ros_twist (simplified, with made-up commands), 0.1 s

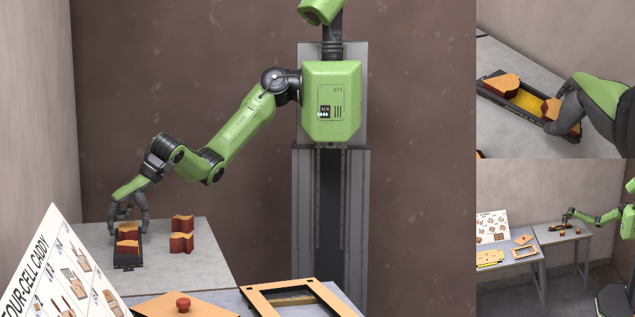R 579 -487 43, 10 3 -99, 33 -94 0, 40, tips 15 9 124, 15 85 126, 6 43 73, -10 40 65. Base. Camera 1963 15 474, -97 -16 -17, -16 99 -1

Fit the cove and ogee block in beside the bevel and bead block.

twist: {linear: {x: -0.006, y: 0.008, z: 0.079}, angular: {x: -0.25, y: -0.17, z: 0.26}}
gripper: {position: 0.045}
thumb: {thumb_x: 0.000, thumb_y: 0.000, thumb_z: 0.000}
index: {index_x: 0.000, index_y: 0.000, index_z: 0.000}
middle: {middle_x: 0.000, middle_y: 0.000, middle_z: 0.000}
ring: {ring_x: 0.000, ring_y: 0.000, ring_z: 0.000}
cmd_vel: {linear: {x: 0.000, y: 0.000}, angular: {z: 0.00}}
